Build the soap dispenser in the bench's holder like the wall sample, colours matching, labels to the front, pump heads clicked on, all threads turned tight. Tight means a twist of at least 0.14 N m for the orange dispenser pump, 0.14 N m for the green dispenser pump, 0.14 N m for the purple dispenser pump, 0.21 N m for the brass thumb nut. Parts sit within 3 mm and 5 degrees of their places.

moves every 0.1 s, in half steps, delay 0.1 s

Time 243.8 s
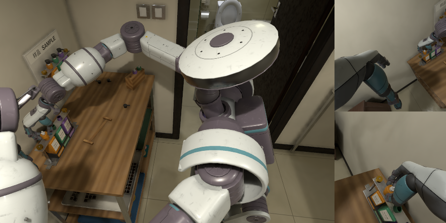C545 R352692407497600502408498460024t521535653i534580654m509580654e461610490 L398612320500600501598500480119t521514652i530370654m506370654e448637234

hold
hold
hold
R500496500e502492501
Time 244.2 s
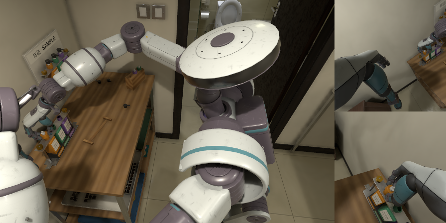C545 R352692407497600502408498460024t520535653i534580654m509580654e461611490 L399612320500600501598500480119t521514652i530370654m506370654e448637234

R500482500e504486501
R500480500e504486501
Re502492501
hold
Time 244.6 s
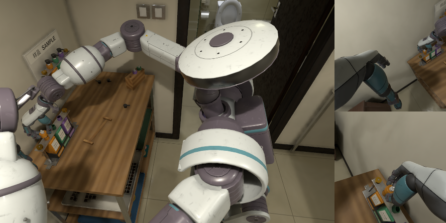C545 R352689407497600502408498460024t521535653i534580654m509580654e461609490 L398612320500600501598500480119t522514652i530370654m506370654e448637234

hold
hold
Rt502515496i498493498m500491496
R500502500
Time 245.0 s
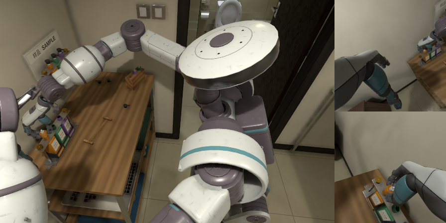C545 R352689407497600502408498460024t521535653i534580654m509580654e462609490 L398612320500600501598500480119t522514652i530370654m506370654e448637234

R503510499498500499500
R504518499
R504524501
R502522501499500502500
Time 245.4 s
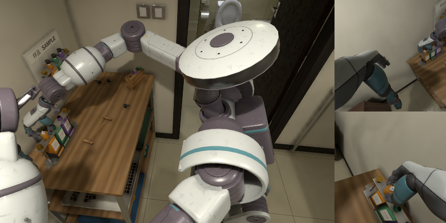C545 R353691407498600502408498460024t522535653i533580654m509579653e462610490 L398612320500600501598500480119t521514652i530370654m506370654e448637234

R502518501m500493498
hold
hold
hold
